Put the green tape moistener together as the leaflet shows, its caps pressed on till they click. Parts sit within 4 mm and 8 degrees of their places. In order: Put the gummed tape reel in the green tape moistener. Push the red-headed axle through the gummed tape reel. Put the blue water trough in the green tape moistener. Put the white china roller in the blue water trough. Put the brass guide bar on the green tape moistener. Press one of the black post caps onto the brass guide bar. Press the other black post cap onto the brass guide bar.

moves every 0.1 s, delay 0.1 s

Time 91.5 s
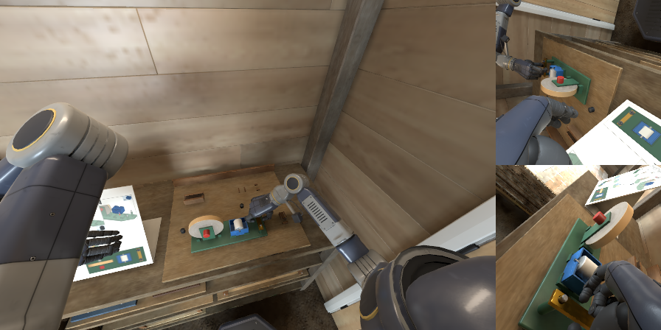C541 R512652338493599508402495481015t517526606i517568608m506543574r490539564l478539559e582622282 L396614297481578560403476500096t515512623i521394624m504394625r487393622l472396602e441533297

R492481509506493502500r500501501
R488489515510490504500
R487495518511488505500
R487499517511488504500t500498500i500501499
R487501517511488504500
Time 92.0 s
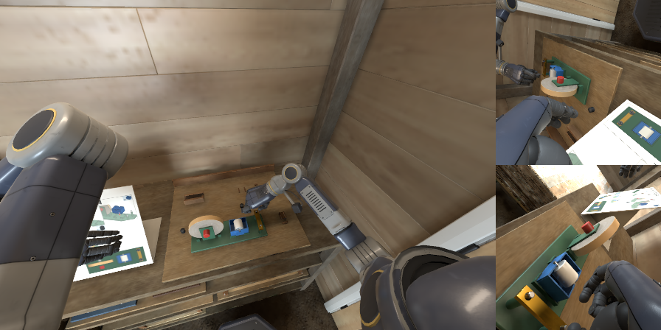C541 R507644345486597519406494466015t517526606i517568608m506543574r490540566l479539560e582618290 L396614297481578560403476500096t515512623i521394624m504394625r487393622l472396602e441533297

R488502517512488505500i500501500
R488503517512489505500
R487506517511489504500
R487509517511488504500
R488513517511489504500e492496510
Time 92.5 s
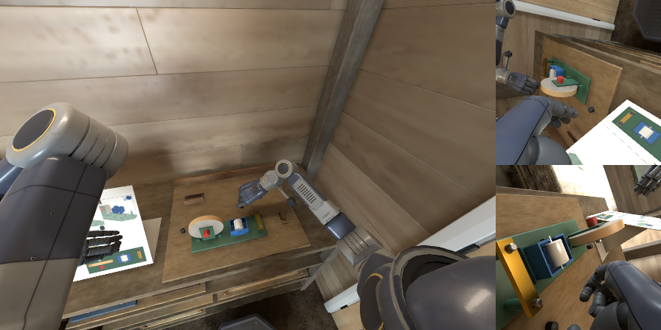C541 R499646356473590534417496445018t517524606i517569608m506543574r490540566l479539560e578616296 L396614297481578560403476500096t515512623i521394624m504394625r487393622l472396602e441533297

R490519514509491504500e491498507
R493523510507493503500e490501504
R496523505504496502500
R499517501
R500508499501500500500
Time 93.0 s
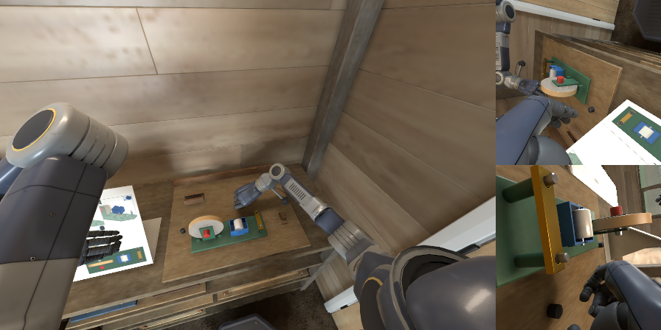C541 R494656363461582542427500432018t517524606i517569608m506543574r490540566l479539560e573616299 L396614297481578560403476500096t515512623i521394624m504394625r487393622l472396602e441533297

hold
hold
R501499499
hold
hold
R500504499
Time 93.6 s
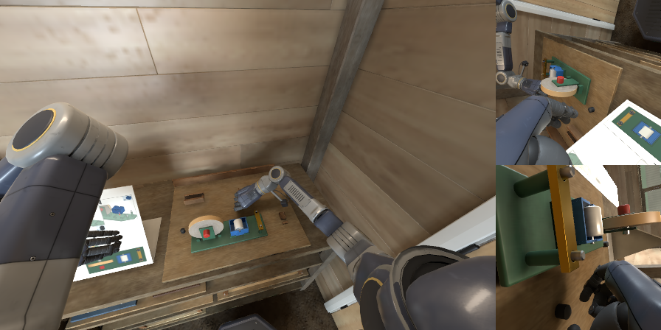C541 R494659363461582542427501432018t517524606i517569608m506543574r490540566l479539560e572616299 L396614297481578560403476500096t515512623i521394624m504394625r487393622l472396602e441533297

R500510499
R500512499500500501500
R500510499
R501506499
hold
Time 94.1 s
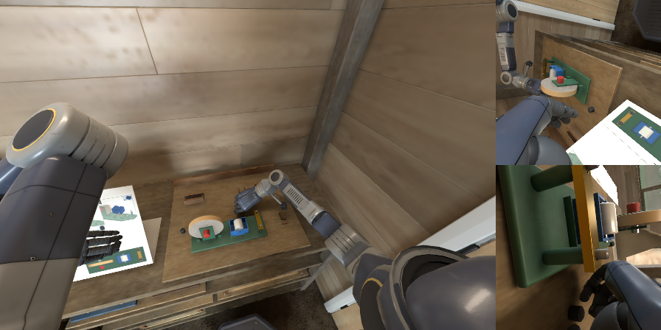C541 R494664363461582542427500432018t517524606i517569608m506543574r490540566l479539560e571618298 L396614297481578560403476500096t515512623i521394624m504394625r487393622l472396602e441533297

hold
Rt500503500i500497500
Rt500505500i501495500
Ri501495500
Rt500503500i501495500
Rt500502500i500495500
